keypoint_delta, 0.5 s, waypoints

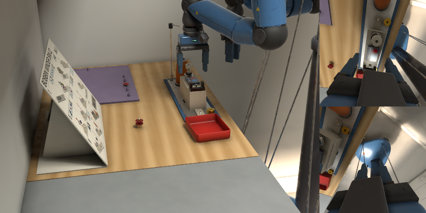R 257 527 1616, 0 100 0, 60 0 80, 36. L 102 527 1503, 0 100 0, 99 0 17, 78. Base. Camera 1480, -1 41 91, 100 3 0

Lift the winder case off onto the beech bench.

R500500500 L500564500 B500500500
